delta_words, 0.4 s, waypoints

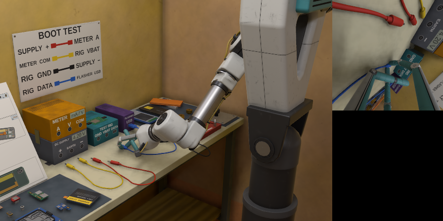R -141 641 1305, -54 56 62, -37 -83 42, 38, tips 0 53 154, 11 5 199, -10 5 199. Base. Camera 646, 0 36 93, 100 -1 0

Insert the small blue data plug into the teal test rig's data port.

R right 2 up 4 near 1 tipaway 0 close 16t500499499i488492495m511494496
